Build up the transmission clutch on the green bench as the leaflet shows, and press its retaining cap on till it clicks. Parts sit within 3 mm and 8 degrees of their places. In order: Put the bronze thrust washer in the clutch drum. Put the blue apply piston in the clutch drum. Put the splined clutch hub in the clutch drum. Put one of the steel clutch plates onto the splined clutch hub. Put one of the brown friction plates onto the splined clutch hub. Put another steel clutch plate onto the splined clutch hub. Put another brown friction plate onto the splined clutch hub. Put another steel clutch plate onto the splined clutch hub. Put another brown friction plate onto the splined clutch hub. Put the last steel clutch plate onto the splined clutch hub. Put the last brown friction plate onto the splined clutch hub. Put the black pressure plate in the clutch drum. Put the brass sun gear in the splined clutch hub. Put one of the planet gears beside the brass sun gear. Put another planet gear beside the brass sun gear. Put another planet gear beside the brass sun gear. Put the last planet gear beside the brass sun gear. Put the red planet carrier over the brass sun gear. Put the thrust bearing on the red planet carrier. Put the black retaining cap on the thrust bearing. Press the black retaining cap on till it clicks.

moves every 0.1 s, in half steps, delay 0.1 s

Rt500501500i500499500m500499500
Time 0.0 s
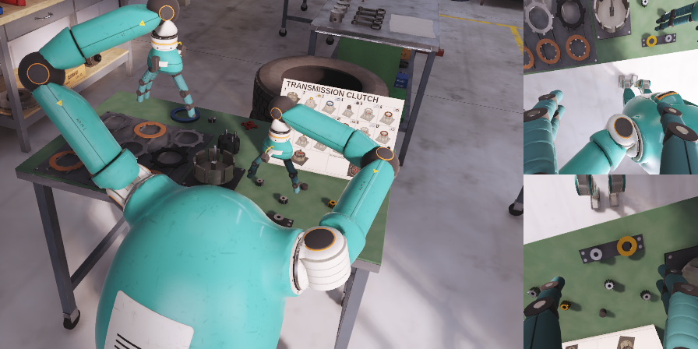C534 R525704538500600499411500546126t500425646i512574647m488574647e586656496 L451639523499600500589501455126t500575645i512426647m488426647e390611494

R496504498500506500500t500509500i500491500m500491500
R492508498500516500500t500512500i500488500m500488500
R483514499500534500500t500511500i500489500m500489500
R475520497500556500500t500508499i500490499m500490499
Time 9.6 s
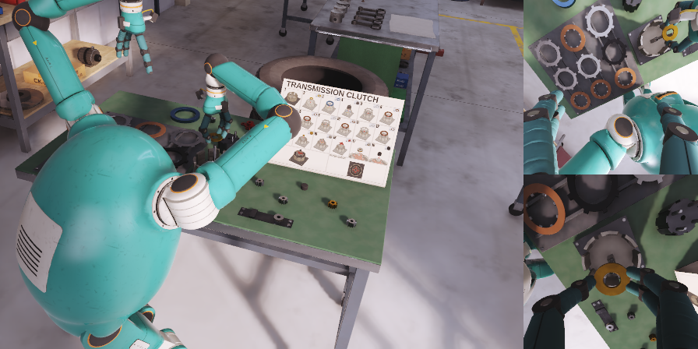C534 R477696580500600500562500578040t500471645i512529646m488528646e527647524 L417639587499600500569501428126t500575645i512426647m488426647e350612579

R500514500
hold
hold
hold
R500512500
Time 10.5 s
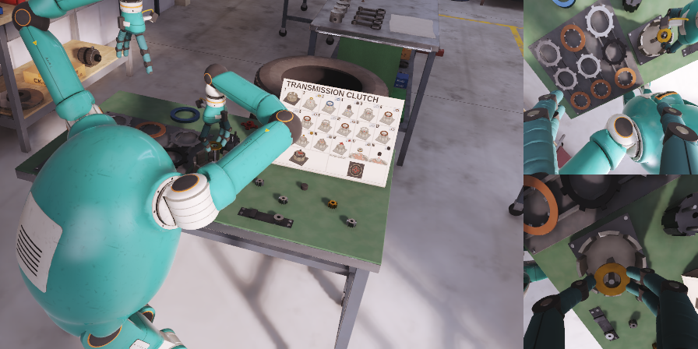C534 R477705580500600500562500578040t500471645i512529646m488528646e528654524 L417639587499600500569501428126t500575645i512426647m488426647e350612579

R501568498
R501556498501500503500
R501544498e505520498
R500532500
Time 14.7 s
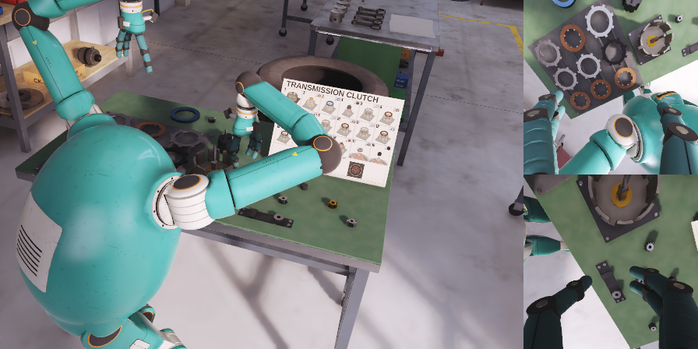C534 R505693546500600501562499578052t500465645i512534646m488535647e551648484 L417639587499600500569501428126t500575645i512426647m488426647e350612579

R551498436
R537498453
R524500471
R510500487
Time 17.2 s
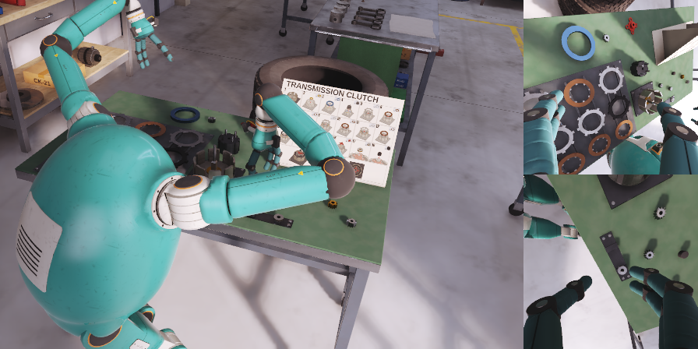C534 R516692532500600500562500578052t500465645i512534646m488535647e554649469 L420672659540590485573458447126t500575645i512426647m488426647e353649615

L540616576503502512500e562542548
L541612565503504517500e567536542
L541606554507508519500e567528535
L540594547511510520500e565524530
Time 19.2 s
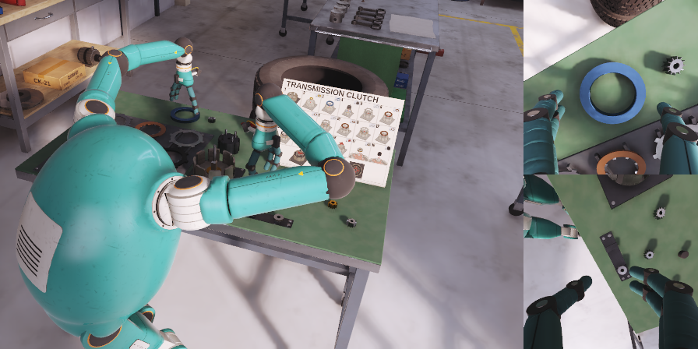C534 R516692532500600500562500578052t500465645i512534646m488535647e554649469 L439725685500600500569500428126t500575645i512426647m488426647e389662630

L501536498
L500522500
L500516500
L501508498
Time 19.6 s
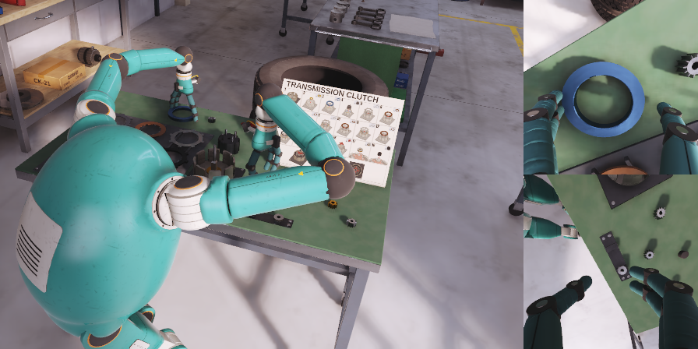C534 R516692532500600500562500578052t500465645i512534646m488535647e554649469 L438730685500600500569500428126t500575645i512425646m488425646e389665630

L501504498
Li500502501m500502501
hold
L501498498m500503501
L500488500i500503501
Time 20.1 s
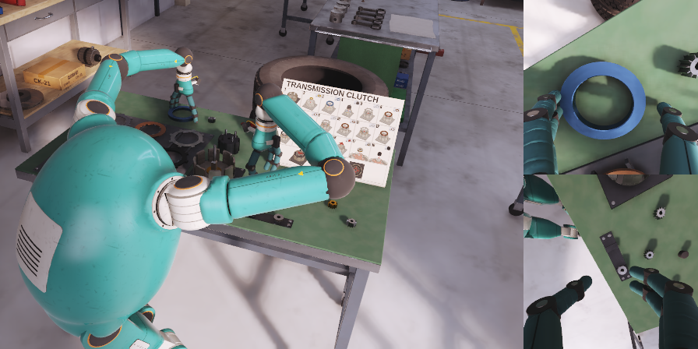C534 R516692532500600500562500578052t500465645i512534646m488535647e554649469 L438731685499600500569500428126t500575645i512424646m488424646e388665630

L502472501
L500446500i500503501m500503501
L495428502i500501500m500501501
L490430508i500499500
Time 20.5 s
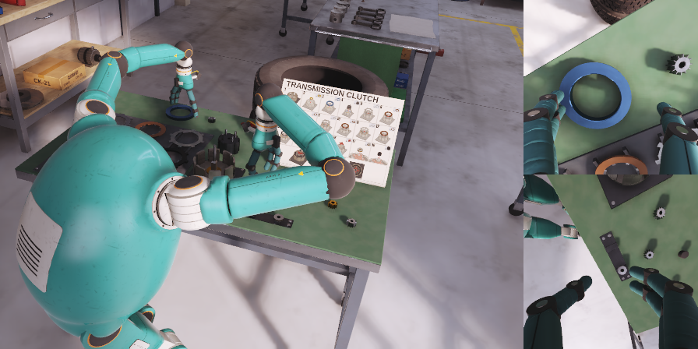C534 R516692532500600500562500578052t500465645i512534646m488535647e554649469 L438720685500600500569500428126t500575645i512427647m488427647e388661630

L487450509m500499500
L490484507
L496508505
L499514502
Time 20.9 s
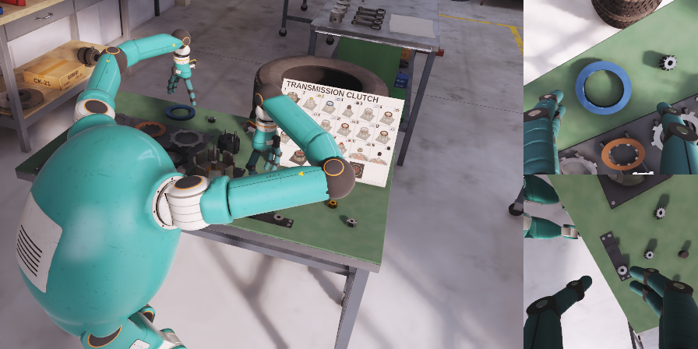C534 R516692532500600500562500578052t500465645i512534646m488535647e554649469 L436715687500600500569500428126t500575646i512426647m488426647e389659629

hold
L500502500
hold
L500502500
L497510503
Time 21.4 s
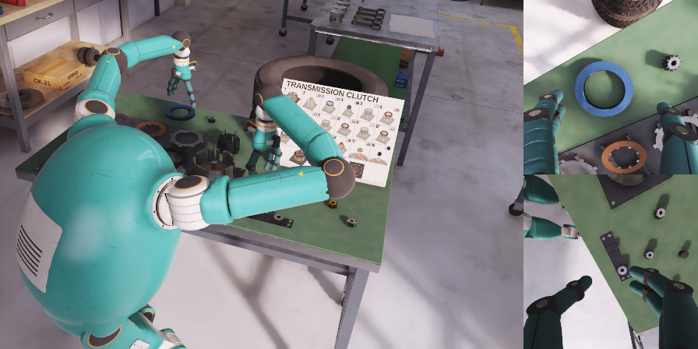C534 R516692532500600500562500578052t500465645i512534646m488535647e554649469 L436716687500600500569500428126t500575646i512426647m488426647e389660629

L493524506
L489542510
L486554511
L490550508
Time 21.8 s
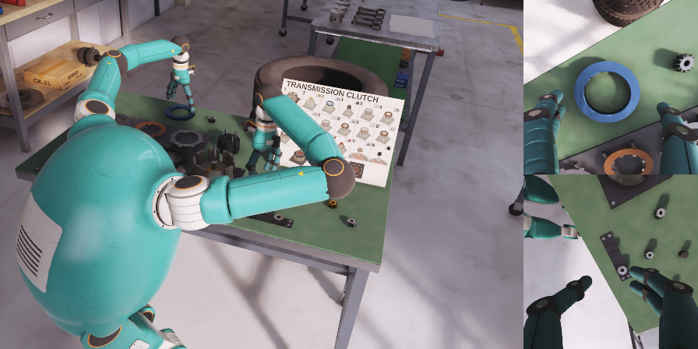C534 R516692532500600500562500578052t500465645i512534646m488535647e554649469 L434724689499600500569500428126t500575646i512426647m488426647e388663630

L494538504
L497526501
L500518500
hold
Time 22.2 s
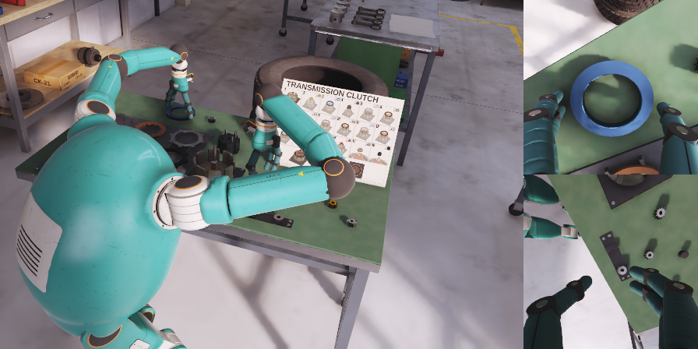C534 R516692532500600500562500578052t500465645i512534646m488535647e554649469 L433731689500600500569500428126t500575646i512426647m488426647e388666630

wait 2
L500500500t500495500i500505500m500505500
hold
Lt500495500
Lt500496499i500504499m500503499
Lt500496500i500504500m500503500
Lt500501500i500504500m500504500
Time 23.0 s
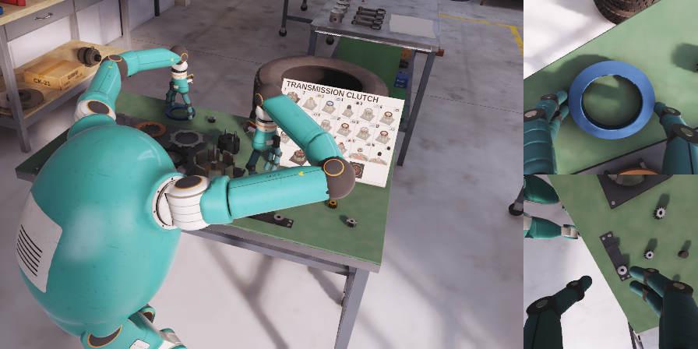C534 R516692532500600500562500578052t500465645i512534646m488535647e554649469 L434731689500600500569500428117t500568645i512434647m488434647e388666630

Li500505500m500504500
hold
Lt500501500i500504500m500504500
Li500499500m500504500
Li500498500
Lt500495501i500502500m500501500
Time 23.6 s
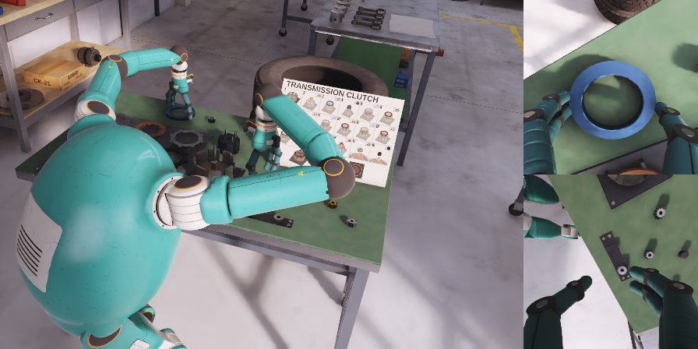C534 R516692532500600500562500578052t500465645i512534646m488535647e554649469 L433731689500600500569500428115t500570646i512437647m488438647e388666630

Lt500489502i500508501m500505501
Lt500484503i500512502m500509502
L500490500t500484503i500512502m500512502
L500476500i500513502m500513502
L505456489500498500500t500485502
L512438468
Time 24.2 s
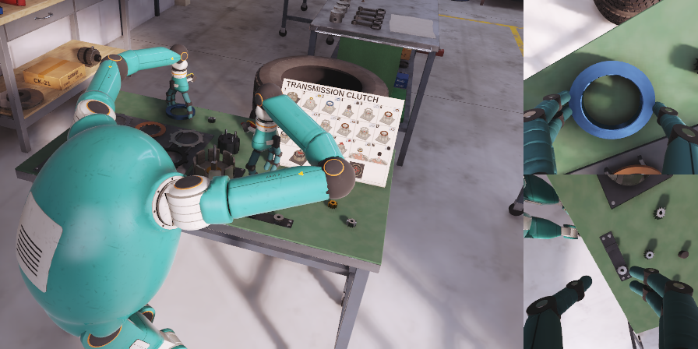C534 R516692532500600500562500578052t500465645i512534646m488535647e554649469 L434728689500600500569500428112t500568646i512438647m488439647e387664630

L523436445500498500500
L530450424
L537462409498498499500e468468492
L540468404498496499500
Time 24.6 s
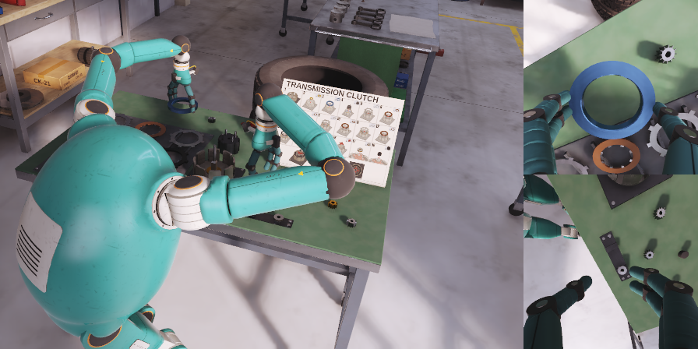C534 R516692532500600500562500578052t500465645i512534646m488535647e554649469 L439716676500600500570501429112t500568645i512438647m488439647e380657628

L541468400
L540468402497496501500
L540468402
L540468402498496499500
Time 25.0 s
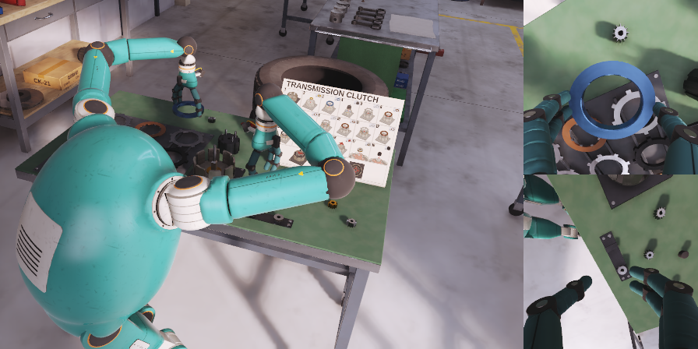C534 R516692532500600500562500578052t500465645i512534646m488535647e554649469 L447709655500600500572501431112t500568645i512438647m488439647e378653627

L541468400498496499500
L541468400
L540468402497496501500e530482501
L540468402e539480500
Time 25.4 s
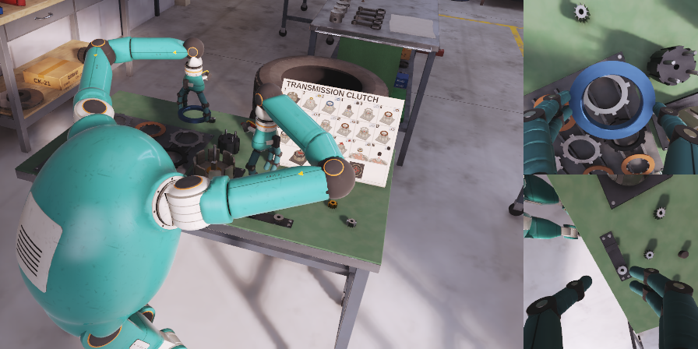C534 R516692532500600500562500578052t500465645i512534646m488535647e554649469 L456703634500600500574500433112t500568645i512438647m488439647e383650627

L540468402500496500500e544482500
L539470401500496500500e548486500
L540466402498496499500e558484498
L539468401e562482495
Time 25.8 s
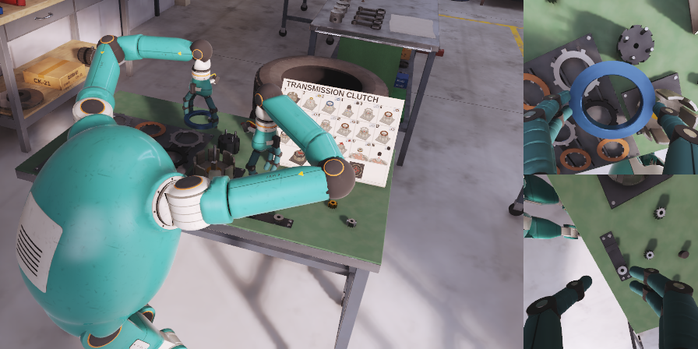C534 R516692532500600500562500578052t500465645i512534646m488535647e554649469 L464696613500600501576501435112t500568645i512438647m488439647e393647627

L540468402498498499500e564474490
L539474401499496497500
L539488406
L535518415497498501500
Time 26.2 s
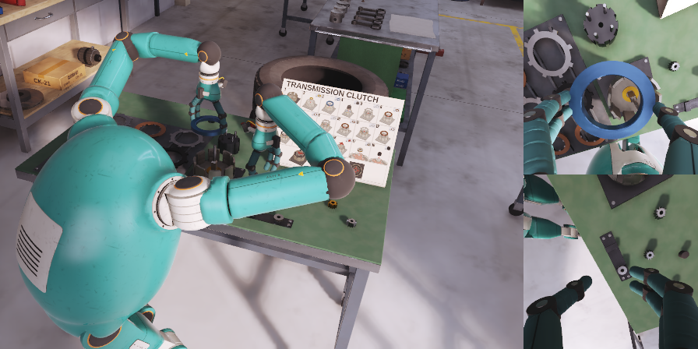C534 R516692532500600500562500578052t500465645i512534646m488535647e554649469 L473690592501600501578499437112t500568645i512438647m488439647e408642624

L526548437498498504500
L514570465499498502500
L505570485
L502550496498498499500
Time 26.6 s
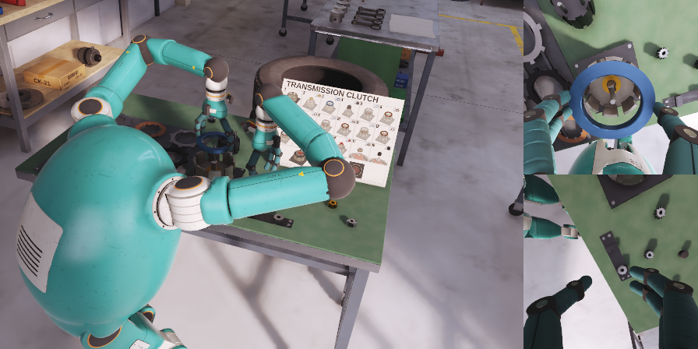C534 R516692532500600500562500578052t500465645i512534646m488535647e554649469 L478702580499600500578501438112t500568645i512438647m488439647e417647624

L500528500
L500510500500500500500
hold
L500498500
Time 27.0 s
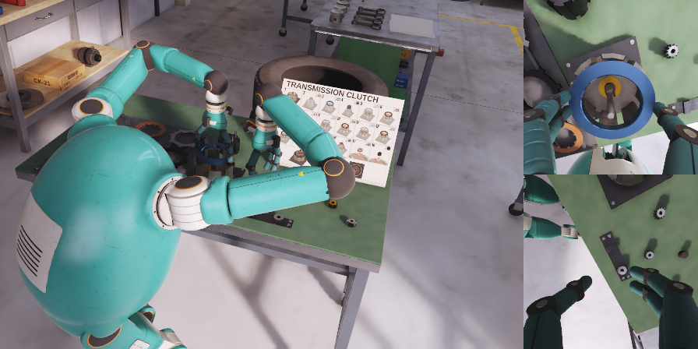C534 R516692532500600500562500578052t500465645i512534646m488535647e554649469 L478707580500600500579500438112t500568645i512438647m488439647e417649624

hold
L499504502e498496499
L497514501503500499500e501498498
L497518501
L497520501
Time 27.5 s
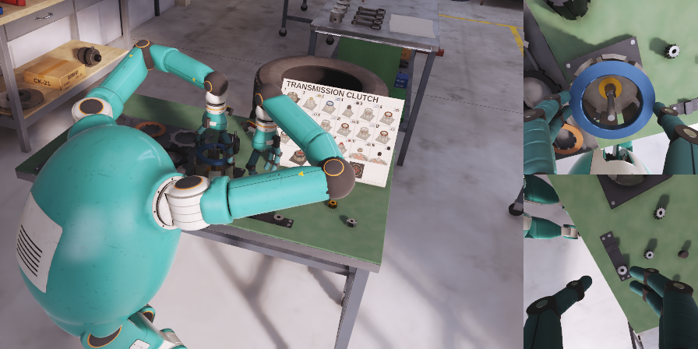C534 R516692532500600500562500578052t500465645i512534646m488535647e554649469 L477709580500600501579501438112t500568645i512438647m488439647e417649624

L499514502
hold
hold
L500500500
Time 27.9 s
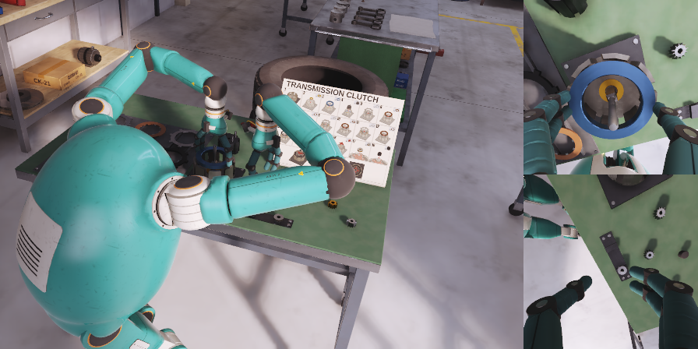C534 R516692532500600500562500578052t500465645i512534646m488535647e554649469 L477711580500600501579500438112t500568645i512438647m488439647e417650624

hold
Lt500492502i500506501m500506501
Lt500501500i500500501m500500501
Lt500502500i500498500m500498500
Lt500503500i500497500m500497500
Lt500503500i500496500m500496500
Lt500507500i500490500m500490500
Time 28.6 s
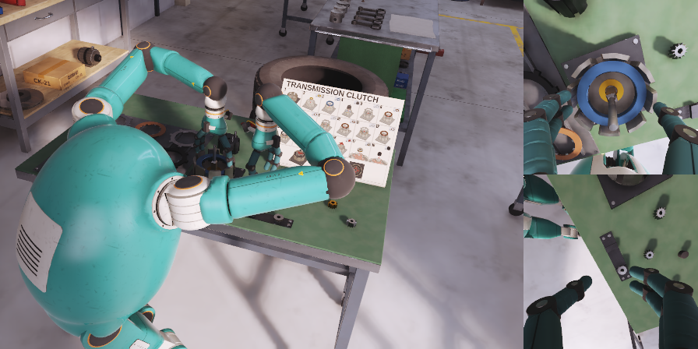C534 R516692532500600500562500578052t500465645i512534646m488535647e554649469 L477711580500600501579500438117t500570645i512436647m488437647e417650625

Lt500505500m500491500
Lt500503500m500494499
hold
Li500499500m500499500
Lm500499500
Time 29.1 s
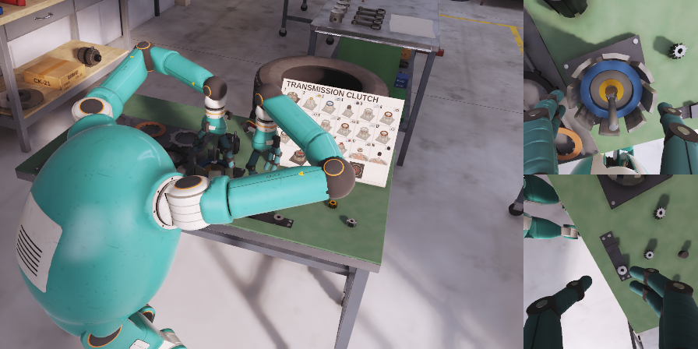C534 R516692532500600500562500578052t500465645i512534646m488535647e554649469 L477711580500600501579500438126t500575645i512426647m488426647e417650625

Lt500499500
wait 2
L500484500t500491500i500509500m500509500
L500464500t500487500i500512500m500512500
L501440503t500488500m500511499
L503426508t500491500i500510499m500510499
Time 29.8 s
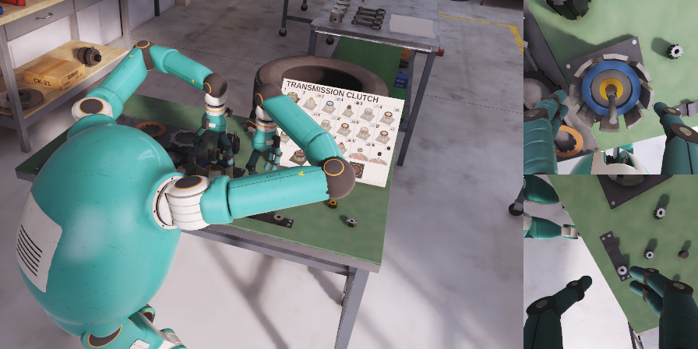C534 R516692532500600500562500578052t500465645i512534646m488535647e554649469 L477706580500600501579500438113t500565646i512435647m488436647e416647624

L508438530500506500500t500494500i500510500m500511500
L514462557500512500500t500494500i500509500m500505500
L521490580500516500500t500494500i500504500m500505500e482502505
L525512595500518500500t500501500i500501500m500501500
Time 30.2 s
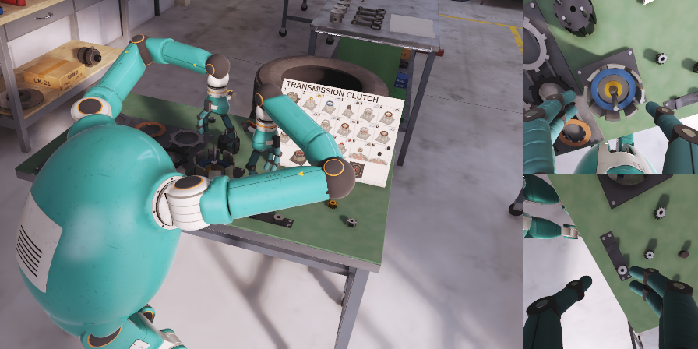C534 R516692532500600500562500578052t500465645i512534646m488535647e554649469 L479695587500600501576500435096t500558646i512445647m488445647e414645624

L526522602500520500500t500500501i500504500m500506500
L527524605500522500500t500499500i500502500m500502500
L528522603500522500500t500498500i500501500
L525522599501522498500t500492500i500505500m500505500
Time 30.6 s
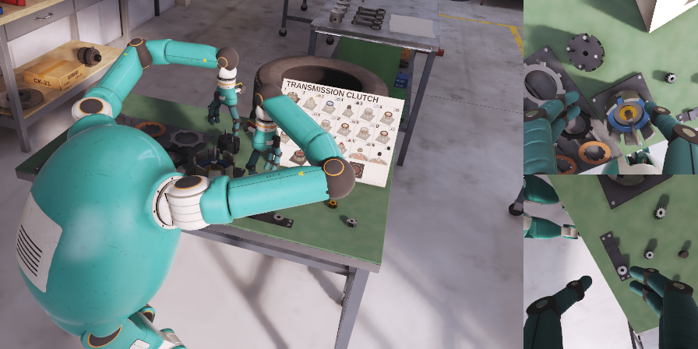C534 R516692532500600500562500578052t500465645i512534646m488535647e554649469 L485699610500600499564500423090t500556646i512448647m488449647e413650626

L521526584503518499500t500498500i500501500m500501500
L517530565503512499500t500494500i500505500m500504500
L511530538t500502499i500497500m500497500
L503528517500502500500
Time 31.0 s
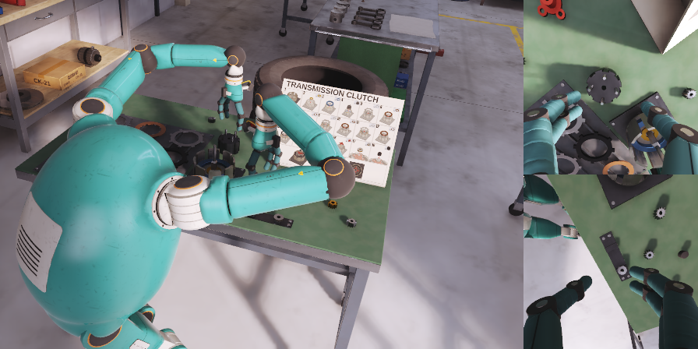C534 R516692532500600500562500578052t500465645i512534646m488535647e554649469 L489705627500600500555500417082t500551646i512451647m488452647e415654626

L501516503i500497500
Lt500501500
L501500498
hold
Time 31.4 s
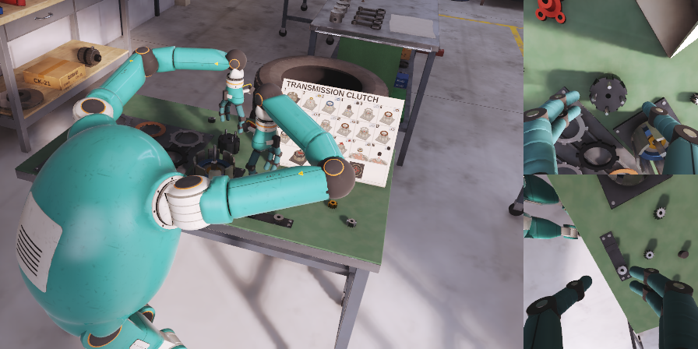C534 R516692532500600500562500578052t500465645i512534646m488535647e554649469 L490708628499600499555500416088t500553645i512448647m488449647e415655626

L500502500
L494512499500504500500
L486524498500506500500
L486542498500506500500
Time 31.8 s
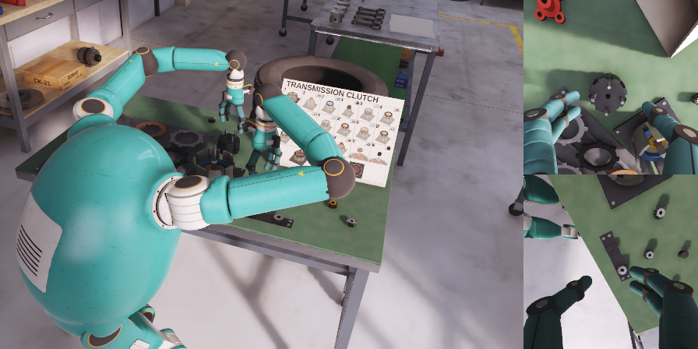C534 R516692532500600500562500578052t500465645i512534646m488535647e554649469 L489709628499600499553500415088t500553645i512448647m488449647e414657627

L491556500
L496556500500502500500
L500546500e495510502
L500532500e497506501
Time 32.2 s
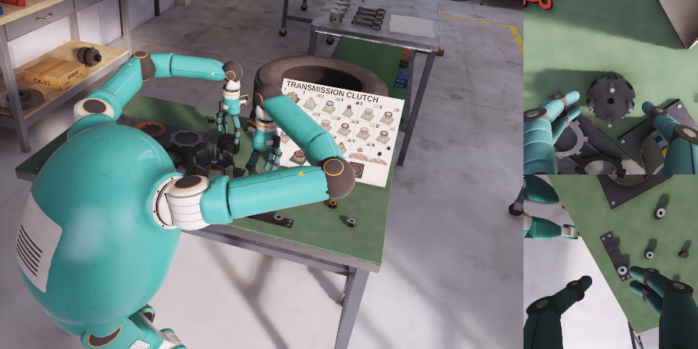C534 R516692532500600500562500578052t500465645i512534646m488535647e554649469 L487719628499600499551500414088t500553645i512448647m488449647e412661628

L500520500
L500510500
L500504500
hold
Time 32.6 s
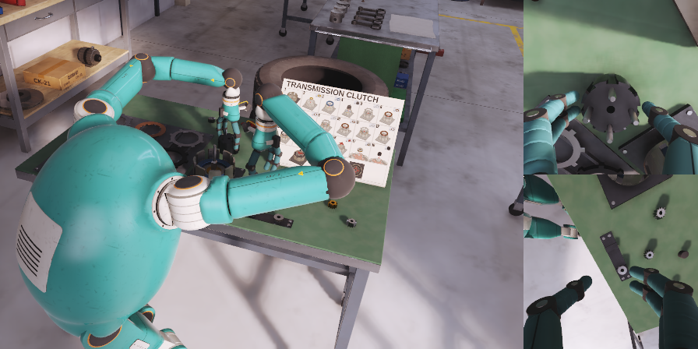C534 R516692532500600500562500578052t500465645i512534646m488535647e554649469 L487724627500600499551500414088t500553645i512448647m488449647e412662628

hold
Lt500494500i500504500m500505500
hold
Li500504500m500505500
Li500504500m500505500
Lt500499500i500504500m500505500
Lt500499500i500504500m500505500
Lt500497500i500505500m500500501
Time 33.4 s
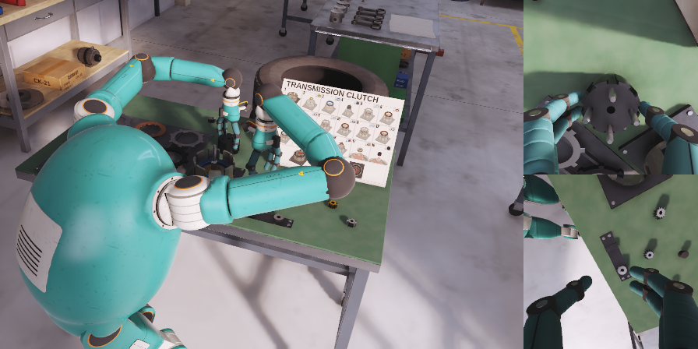C534 R516692532500600500562500578052t500465645i512534646m488535647e554649469 L487724628500600499551500414075t500547645i512455647m488454647e412662628

Lm500499500
Lt500496500m500504500
Lt500483499i500513499m500515499
Lt500470495i500524497m500525497
Lt500466492i500527495m500527495
L500492500t500465491i500529494m500529494
L500480500
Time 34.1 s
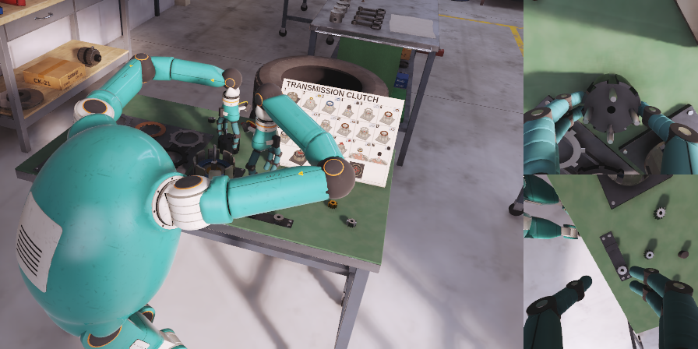C534 R516692532500600500562500578052t500465645i512534646m488535647e554649469 L487724628499600499551500414069t500543645i512457647m488457647e412662628

L501452498501504498500
L503420499501512498500
L501396494501520498500
L500392487500528500500
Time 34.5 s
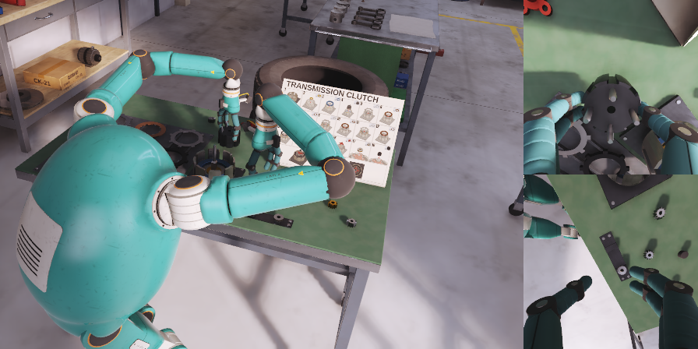C534 R516692532500600500562500578052t500465645i512534646m488535647e554649469 L487713628500600500546500411069t500543645i512457647m488457647e412658628

L494400471500534500500
L491414448500538500500
L487432428500540500500
L483452413500540500500e501476494
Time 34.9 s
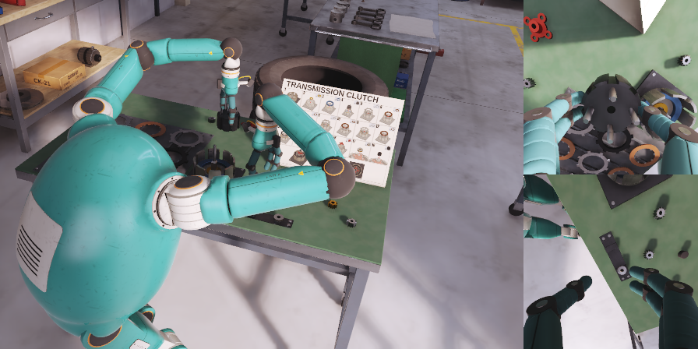C534 R516692532500600500562500578052t500465645i512534646m488535647e554649469 L485693617500600500518500402069t500543645i512457647m488457647e412649626

L481466403500540500500e502478495
L481474401500540500500e506480492
L481478401500536500500e510482492
L482480404498532499500e516482490
